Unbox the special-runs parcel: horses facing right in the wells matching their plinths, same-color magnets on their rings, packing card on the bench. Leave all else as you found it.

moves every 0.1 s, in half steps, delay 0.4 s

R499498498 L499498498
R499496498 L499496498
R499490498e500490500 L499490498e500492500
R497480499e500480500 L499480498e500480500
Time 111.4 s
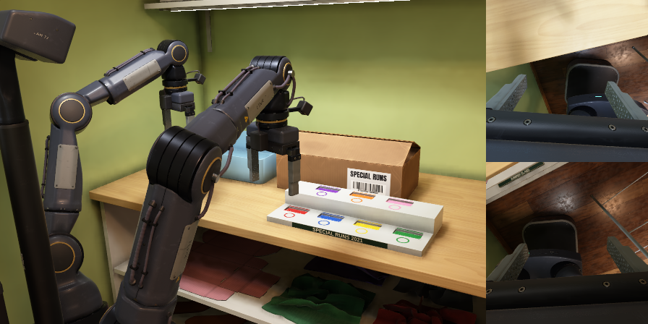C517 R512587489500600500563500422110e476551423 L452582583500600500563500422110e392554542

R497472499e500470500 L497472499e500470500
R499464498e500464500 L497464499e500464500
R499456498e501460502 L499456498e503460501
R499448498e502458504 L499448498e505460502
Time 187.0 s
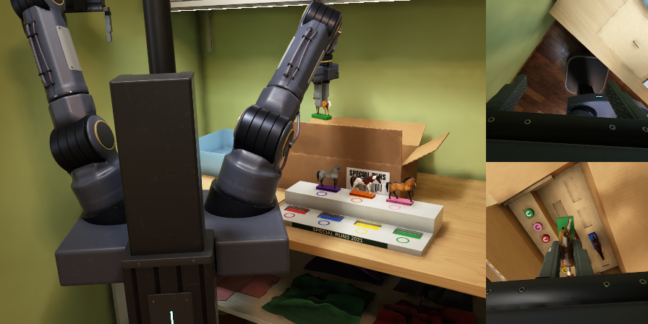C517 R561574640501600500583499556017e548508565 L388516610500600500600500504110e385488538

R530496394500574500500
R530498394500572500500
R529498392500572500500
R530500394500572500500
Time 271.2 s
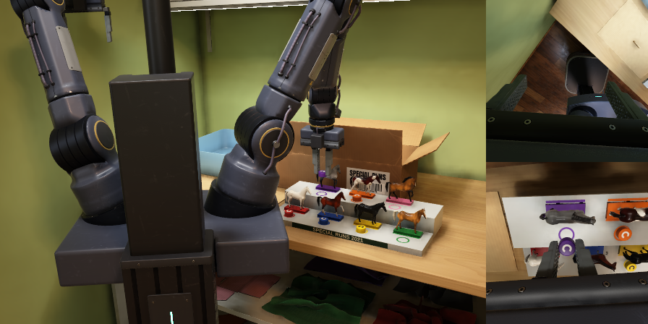C517 R551613574503600504585500447023e550491522 L388516610500600500600500504110e385488538

R499508498
R501506497
hold
R500500500
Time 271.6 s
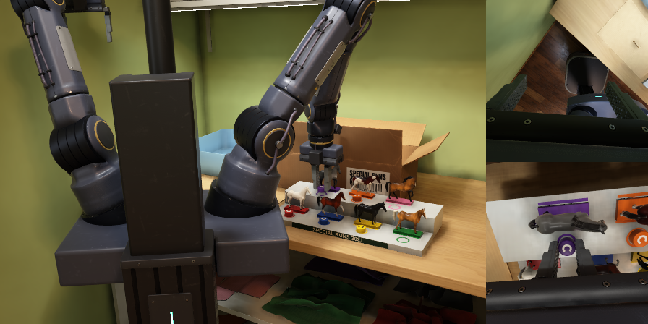C517 R551622574503600504583500444023e558498529 L388516610500600500600500504110e385488538

hold
hold
hold
R499498498500500500510
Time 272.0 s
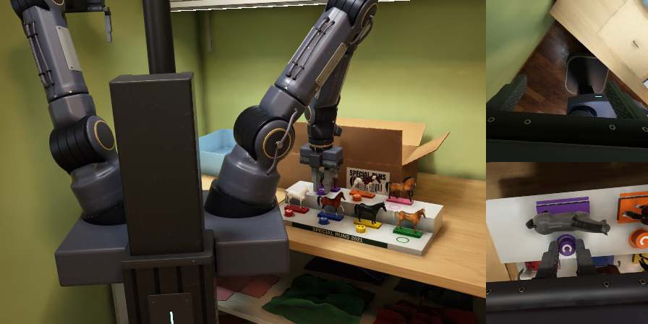C517 R551623574503600504583500444023e560499530 L388516610500600500600500504110e385488538

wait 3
R499494498
R500462500500498500500
R499424503500492500500
R500400509500482500500
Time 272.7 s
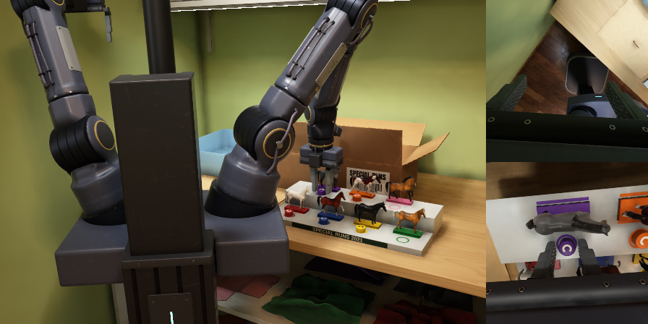C517 R551623574503600504583500444033e560499530 L388516610500600500600500504110e385488538

R498392517500472500500
R497392529500454500500
R495400539500438500500
R496412545503428501500
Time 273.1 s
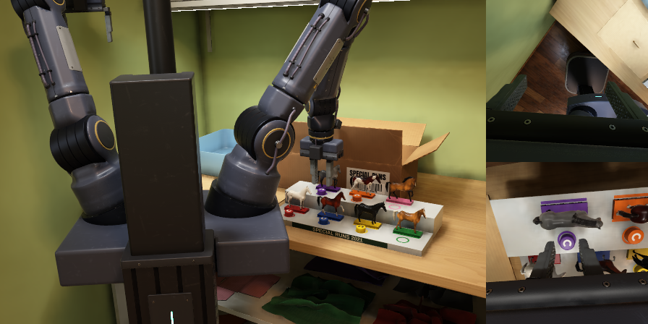C517 R551615575503600504584500446033e554494525 L388516610500600500600500504110e385488538

R496430548503424501500
R498442548502420499500
R498456548500422500500
R497464547501424502500
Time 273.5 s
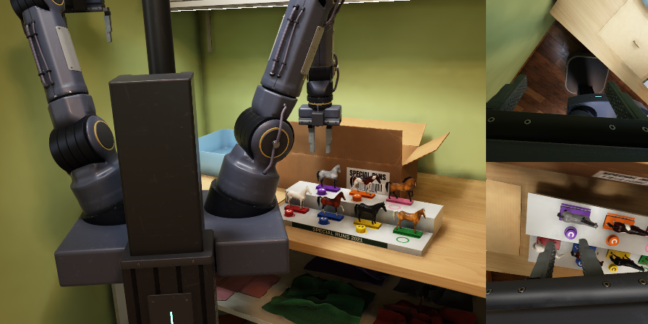C517 R550593580502600505597500475033e538486517 L388516610500600500600500504110e385488538

R496470548501422502500e552524525
R496476548503420501500e558532528
R497480547503422501500
R497484547503422501500
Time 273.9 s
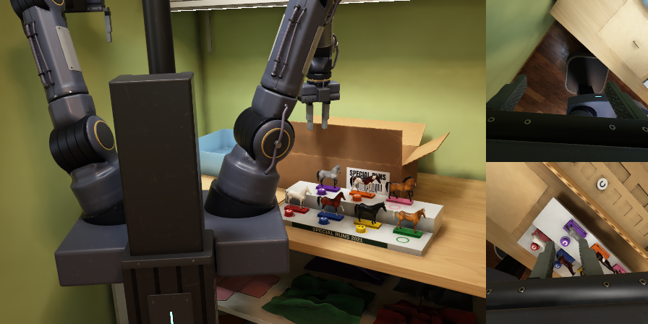C517 R550580591498600506595500531033e540486518 L388516610500600500600500504110e385488538

R495488546502424499500
R495496546500422500500
R496502545501422502500
R498512544501424502500e544554558
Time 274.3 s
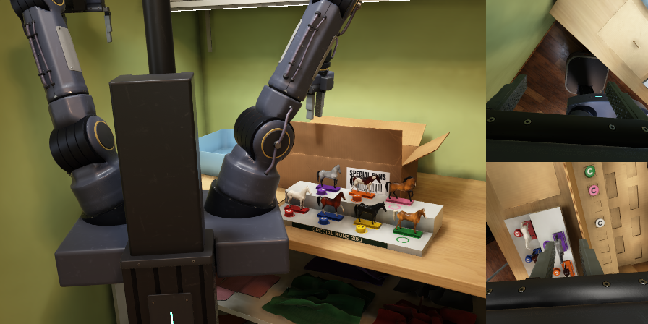C517 R549575603493600504557500582033e554494526 L388516610500600500600500504110e385488538

R496524545501424502500e540560563
R496546545500424500500e533564566
R497566542500428500500
R497588533500442500500
